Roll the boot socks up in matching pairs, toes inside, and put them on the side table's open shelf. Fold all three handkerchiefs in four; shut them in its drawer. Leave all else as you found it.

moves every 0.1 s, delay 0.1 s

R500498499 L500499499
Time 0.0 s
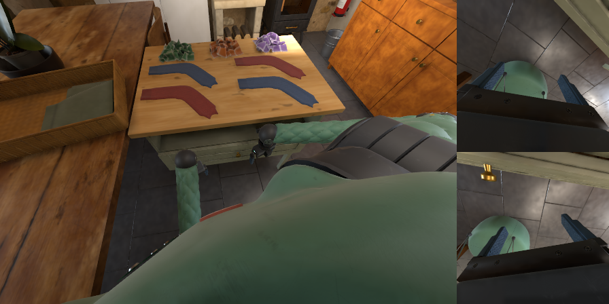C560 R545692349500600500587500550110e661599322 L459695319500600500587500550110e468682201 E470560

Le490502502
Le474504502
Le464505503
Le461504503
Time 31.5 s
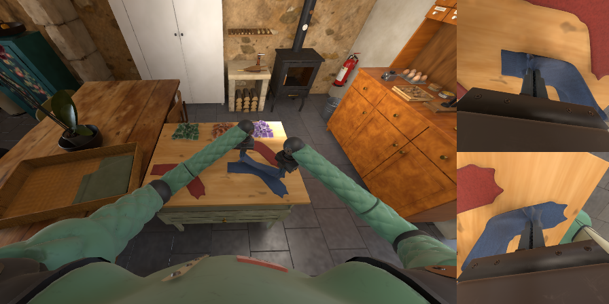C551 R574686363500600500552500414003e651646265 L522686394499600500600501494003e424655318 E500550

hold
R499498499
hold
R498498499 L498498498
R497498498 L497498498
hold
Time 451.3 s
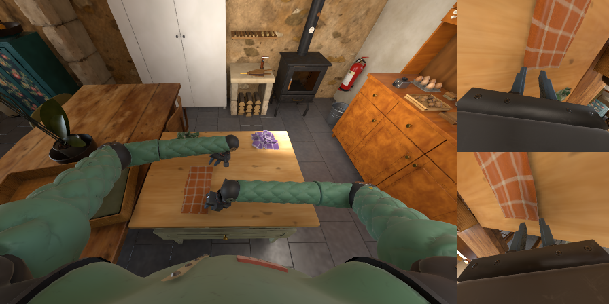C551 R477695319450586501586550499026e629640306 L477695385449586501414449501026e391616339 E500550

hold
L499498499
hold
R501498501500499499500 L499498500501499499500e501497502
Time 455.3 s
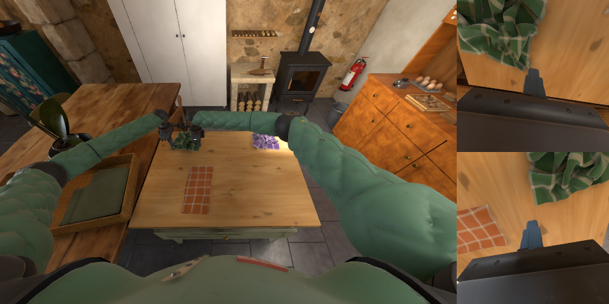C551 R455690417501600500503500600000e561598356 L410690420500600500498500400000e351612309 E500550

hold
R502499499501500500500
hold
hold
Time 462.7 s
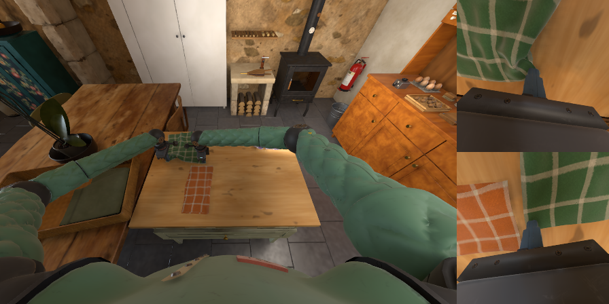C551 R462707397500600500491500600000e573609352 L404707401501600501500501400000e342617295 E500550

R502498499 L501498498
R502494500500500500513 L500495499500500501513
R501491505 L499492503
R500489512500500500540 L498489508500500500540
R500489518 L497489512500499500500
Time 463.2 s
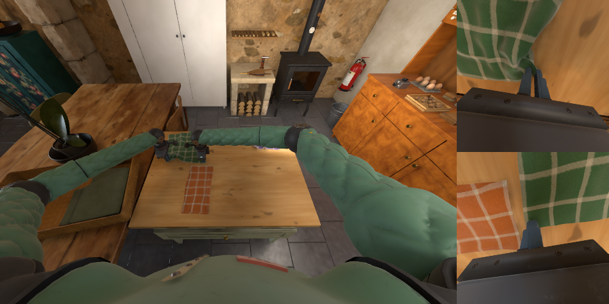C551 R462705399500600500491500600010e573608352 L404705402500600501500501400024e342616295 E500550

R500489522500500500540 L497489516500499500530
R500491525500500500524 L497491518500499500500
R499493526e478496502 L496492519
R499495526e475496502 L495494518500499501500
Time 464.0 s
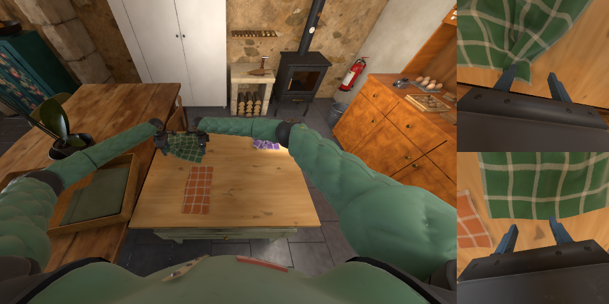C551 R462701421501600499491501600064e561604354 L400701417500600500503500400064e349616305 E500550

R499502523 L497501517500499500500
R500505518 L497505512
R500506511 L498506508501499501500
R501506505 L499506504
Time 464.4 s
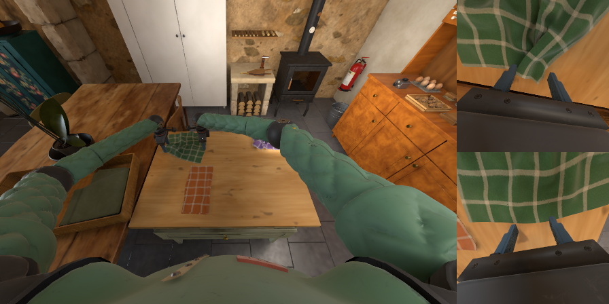C551 R461703430501600499490501600064e554605353 L398703424500600499504499400064e353617308 E500550

R501505500 L500504500
L501502499500500500500
L501499499
R501498499
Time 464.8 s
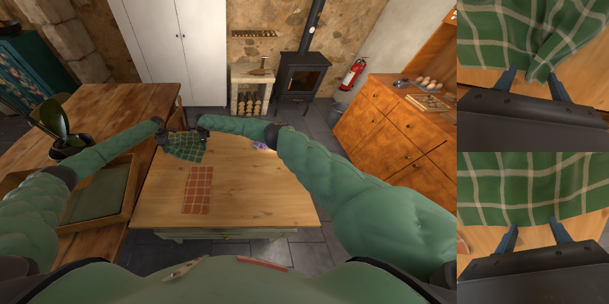C551 R461705431500600500490501600064e552606353 L398706425500600500504500400064e355618309 E500550

hold
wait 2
R501499499 L501499499
R501500499 L501500499
R501501499 L501501499
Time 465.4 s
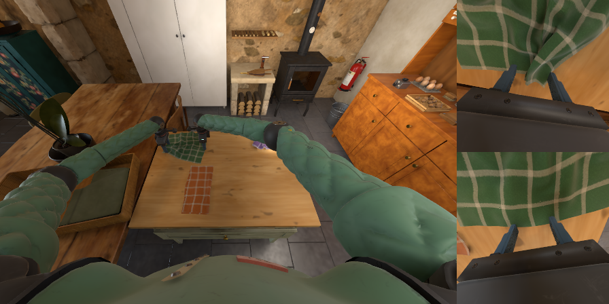C551 R461706431501600500490500600064e552606352 L398706425500600500504500400064e355618309 E500550

R501501499 L501502499
R500502498 L501502499
R500502498 L501502499
R500502499 L501502499
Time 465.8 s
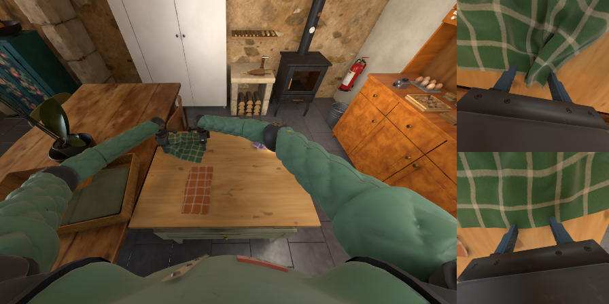C551 R461707431501600500491500600064e551607352 L398707425500600500504500400064e355619309 E500550

R501498498 L501498498
L501498499
hold
hold
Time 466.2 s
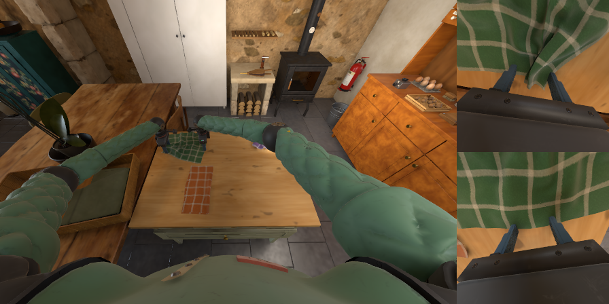C551 R461707431501600500491500600064e551607352 L398707425500600500504500400064e355619310 E500550

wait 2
R501498499
L501499499
R501499499500500501490 L501500499500500500490
R501500499500500501490 L501500499500500500490
R502500499500500500490 L501501499500500500490
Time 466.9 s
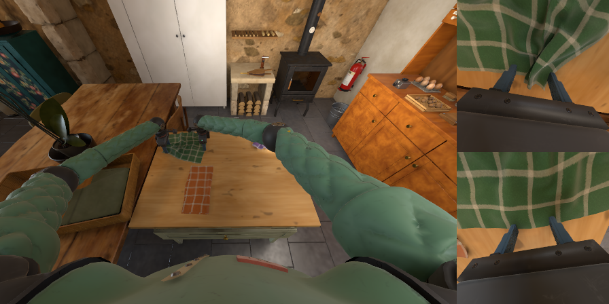C551 R461707431500600500490500600064e551607352 L398707425500600500504500400064e355619309 E500550

R501501499500500500497
R501501499500500500496 L500501499500500500495
hold
hold
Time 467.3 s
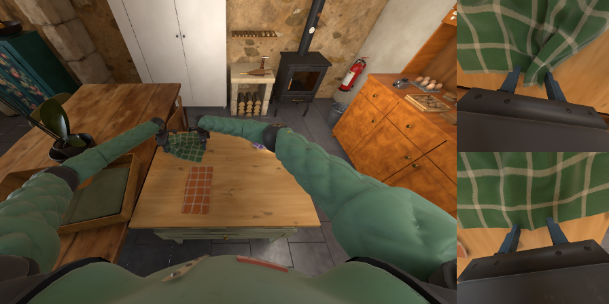C551 R461708432500600500490500600055e550608352 L398708426500600500504500400050e355619310 E500550

hold
R501501498500500500492 L501502499500500501493
hold
R501500499500500500494 L501501498500500500494
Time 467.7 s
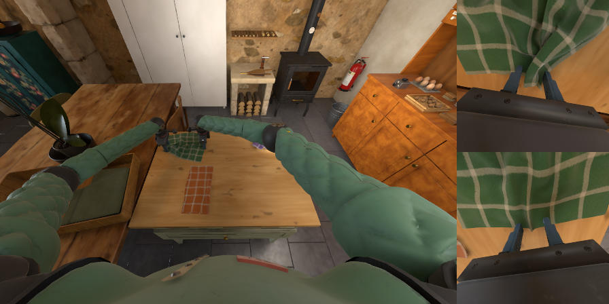C551 R461707432500600500490500600042e550608352 L398708426500600500504500400043e355619310 E500550

hold
R501501498500500500494 L500501498500500500493
hold
R502500498500500500493 L501501498500500500494
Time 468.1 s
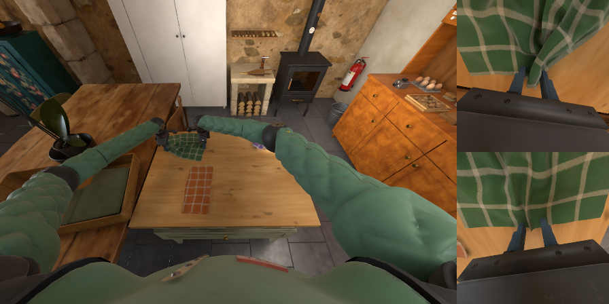C551 R461707432500600500490500600031e550608352 L398707426500600500504500400030e355619310 E500550

hold
R501501499500500500494 L501501499500500500493
hold
R501501498500500500493 L500501499500500501493
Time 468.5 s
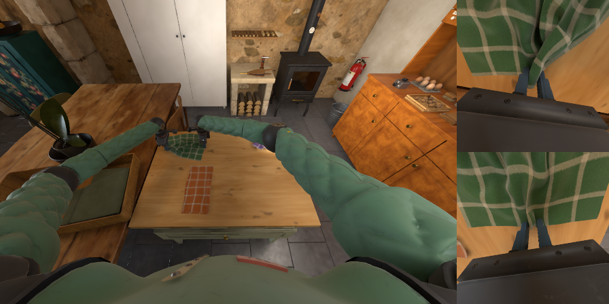C551 R461707432500600500490500600018e550608352 L398707426500600500504500400018e355619310 E500550

hold
R502500498500500500495 L501501498500500500495
hold
R501501499 L501501498500500500495
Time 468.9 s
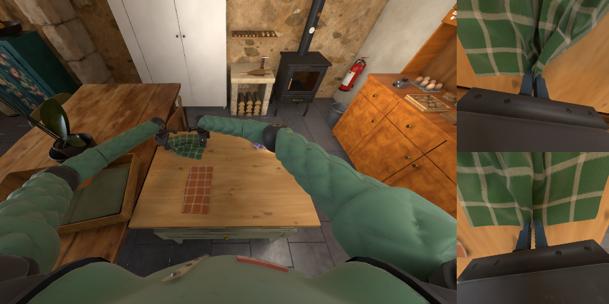C551 R461707432500600500490500600009e550608352 L398707426500600500504500400005e355619310 E500550

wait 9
L500502499
hold
L501501498
hold
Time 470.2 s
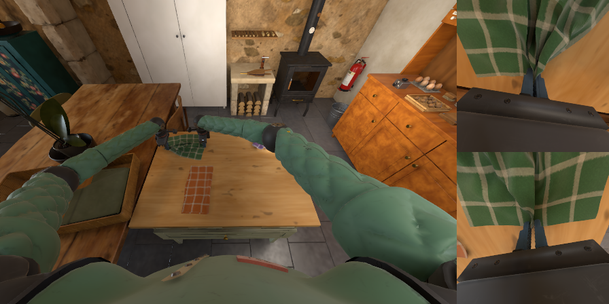C551 R461707432500600500490500600009e550608352 L398707426500600500504500400003e355619310 E500550

hold
hold
hold
hold
hold
hold
hold
hold
hold
L500502499
hold
L501501498
hold
L500501499
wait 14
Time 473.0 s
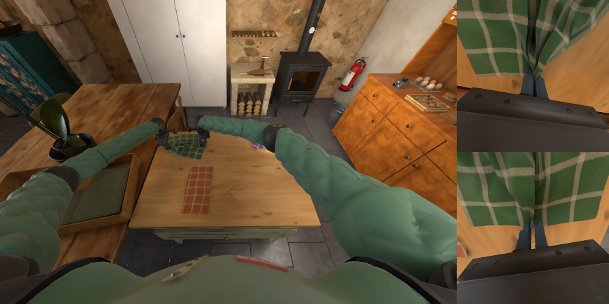C551 R461707432500600500490500600009e550608352 L398707426500600500504500400003e355619310 E500550

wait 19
L501501497500499500510
L501501495500499500509
L501500493500500501521
L501500491
L501500491500500500524
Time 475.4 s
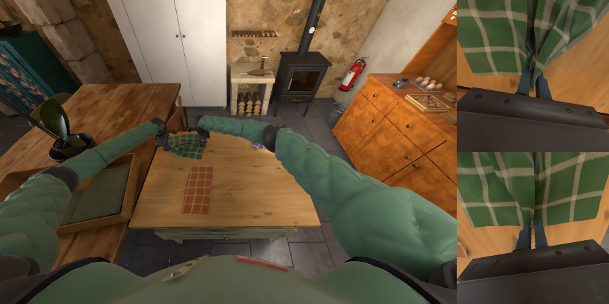C551 R461707432500600500490500600009e550608352 L398707424499600500504500400022e354619308 E500550

L500500491
L500500492500500500512
L501500492
L501500492500500500512
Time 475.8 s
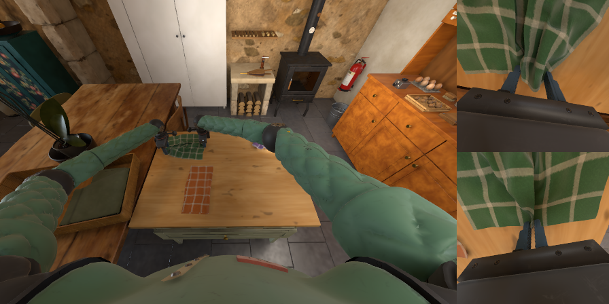C551 R461707432500600500490500600009e550608352 L398707421500600500504500400048e352619306 E500550

L501500491
L501500491500500500512
L501500492
L501500492500500500512
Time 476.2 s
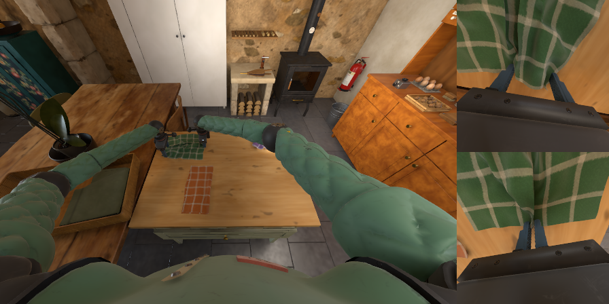C551 R461707432500600500490500600009e550608352 L398707418500600500504500400072e350619304 E500550

L501500491
L500500491500500500512
L500500492
L501500492500500500512
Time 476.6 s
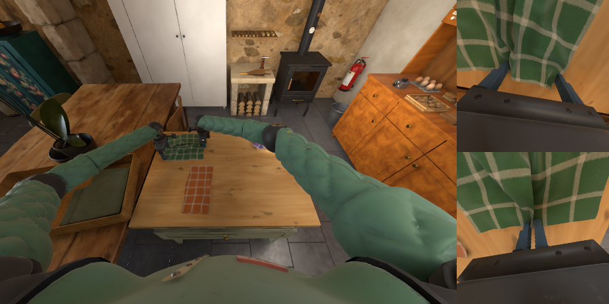C551 R461707432500600500490500600009e550608352 L398707415500600500504500400096e349619302 E500550

L502500492
L501500493
L501500495
hold
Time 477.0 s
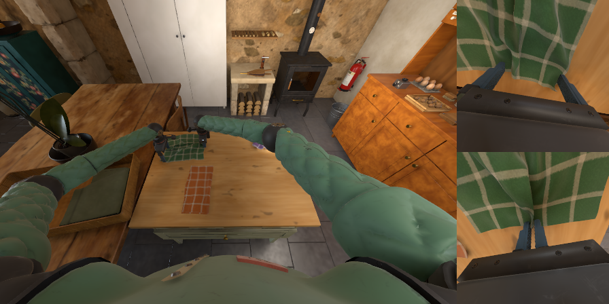C551 R461707432500600500490500600009e550608352 L398707413500600500504500400108e348619301 E500550

hold
L500498498
L500496498
L500491499
L501485499
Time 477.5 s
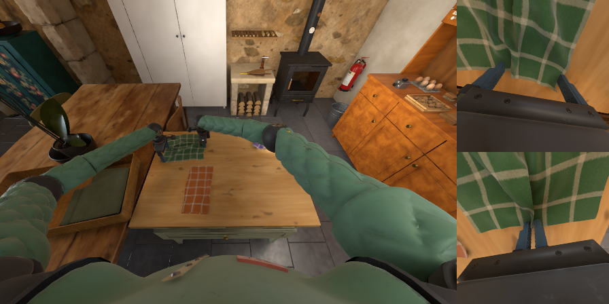C551 R461707432500600500490500600009e550608352 L398707412500600500504500400108e347619300 E500550

L501481499
L501479499
L501481499
L501484500
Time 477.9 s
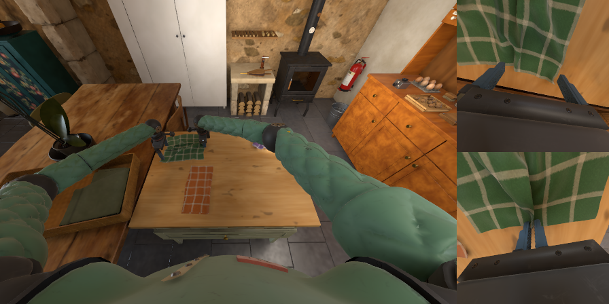C551 R461707432500600500490500600009e551608352 L398699412500600500504500400108e345616300 E500550

L501488500
L501491499
hold
hold
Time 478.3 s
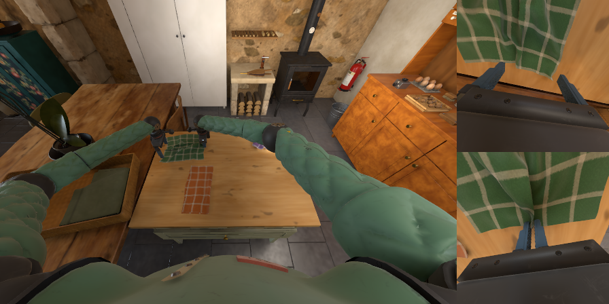C551 R461707432500600500490500600009e551608352 L398695412500600500504500400108e344614300 E500550

hold
L500499501500500501494
L500499503500500501477
L501500506500500500500
L500501508500500500473
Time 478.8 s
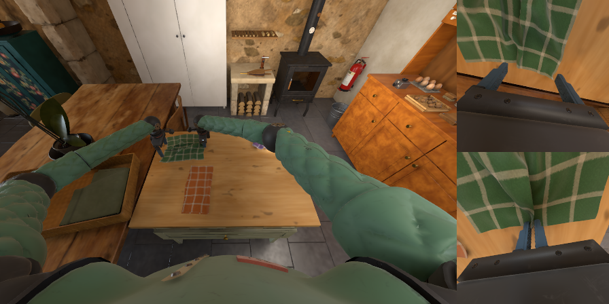C551 R461707432500600500490500600009e551608352 L398696413499600500504500400086e345615301 E500550

L500503510
L500505512500501500483
L500507512
L500509511
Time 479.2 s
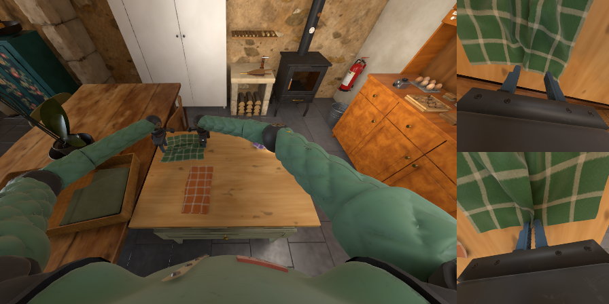C551 R461707432500600500490500600009e551608352 L398698418500600499503499400046e349616305 E500550

L500510508
L500510505
L500508503
L501505501
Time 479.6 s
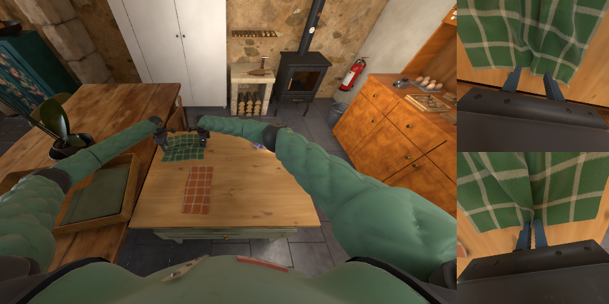C551 R461707432500600500490500600009e550608352 L398703422500600499503499400046e352618307 E500550

hold
hold
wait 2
L501499499
L501500499
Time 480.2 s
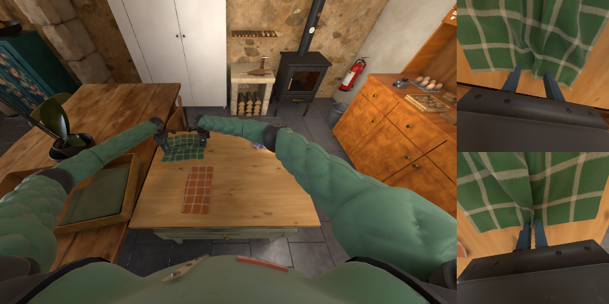C551 R461707432500600500490500600009e551608352 L398704422500600499503499400046e353619307 E500550

L501501499
L501501499
L501502499
L500502499
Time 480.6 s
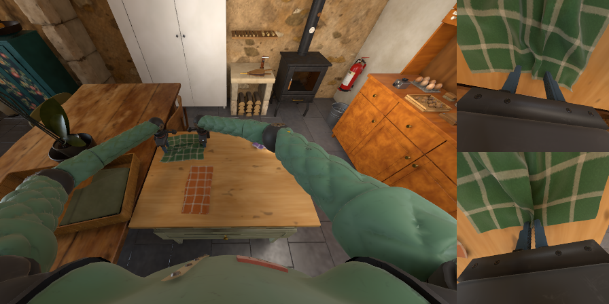C551 R461707432500600500490500600009e551608352 L398706422500600499503500400046e353619307 E500550

L500502499
L501502499
L501502499
L501502499
